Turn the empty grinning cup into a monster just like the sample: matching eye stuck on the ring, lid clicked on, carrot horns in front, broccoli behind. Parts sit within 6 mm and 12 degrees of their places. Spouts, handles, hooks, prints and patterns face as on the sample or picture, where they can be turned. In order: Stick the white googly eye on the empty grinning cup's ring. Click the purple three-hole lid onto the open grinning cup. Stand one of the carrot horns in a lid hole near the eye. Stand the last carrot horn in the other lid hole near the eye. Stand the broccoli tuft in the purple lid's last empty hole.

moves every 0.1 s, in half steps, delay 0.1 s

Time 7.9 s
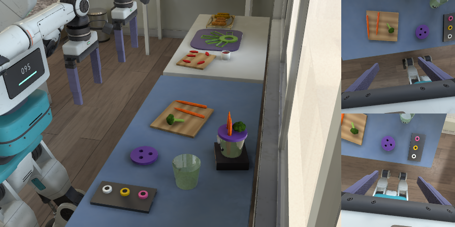C532 R433637502500600501473501404128e394581438 L458634568500600500473500404128e415578628

hold
B505500500
B518500500
B534500500
B546500500
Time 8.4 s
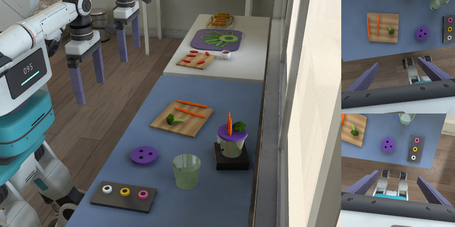C532 R437637500500600501473501404128e397581437 L462633567501600500473500404128e418578628

B549500500
B543500500
B531500500
B514500500
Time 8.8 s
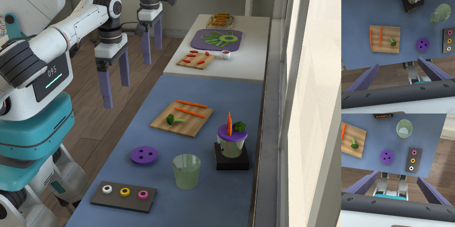C532 R457637495499600501473501404128e416581432 L483634562500600500473500404128e437578622

hold
hold
hold
hold
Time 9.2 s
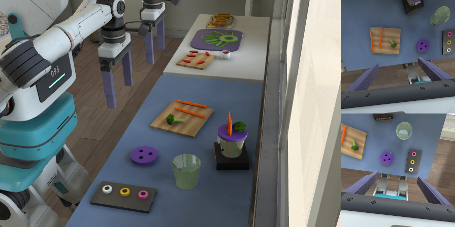C532 R458637495500600501473501404128e419581431 L483633561500600500473500404128e440578621

hold
hold
R496508496500500504460 L500506500496500498460
R494520492502500508460 L502514502492500496460
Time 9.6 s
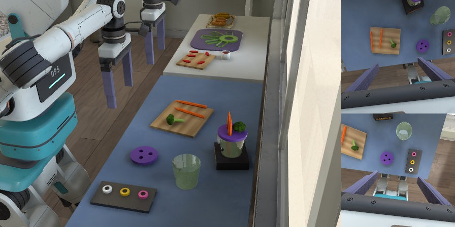C532 R458637494499600501473501404128e419581431 L484634561500600500473500404128e440578621

R488538484504500514460 L502528506488500490460
R482552478506500522500 L502538508482500486500
R475568470509500528460 L502548508474500485500
R473576467509500532460e513554466 L504554508472500483460
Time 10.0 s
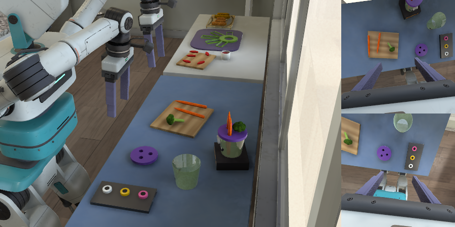C532 R455646491486599505473501404088e421587427 L484640562508599488473491404096e437584630

R471580465509500534460e513556470 L504556510472500481460
R471580465509500534460 L502556510470500481460
R471580465509500534461 L502556510470500481460
R471578465509498534500 L504554510470500481472
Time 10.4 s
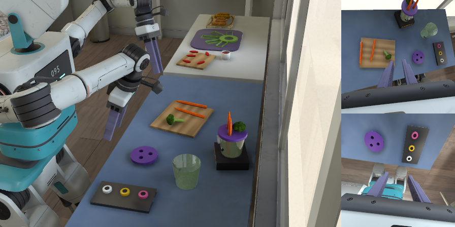C532 R448664483462592511473501404052e424600420 L485653564522591466470473408018e430605646

R473578465509500532500 L502554510470500481500
R473576467507500532500e508560490 L502554510470500481500
R475572468507500530500e508554496 L502554510472500481500e422662492
R481568474506500524500 L502552512472498481500e409644474
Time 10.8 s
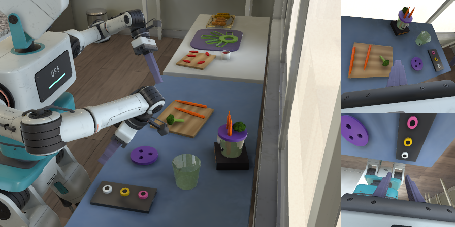C532 R442681475440578517473500404046e426615416 L486665566535576446464457417000e418641653

R488560480504500516500 L500552514472498481500
R492554488502498508500 L500550514472500483500
R496544496500498504500 L500546512474500485500
R500534500 L500540508478500486500
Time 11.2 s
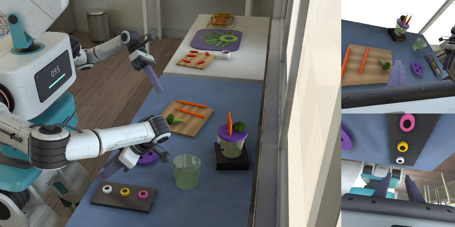C532 R440694472432571519474500404046e427625416 L486676569545557431458446427000e397670645

R502522500 L500528506486500488500
R500514500 L500516506492500492500
R500506500 L500506502496500498500
L500502500
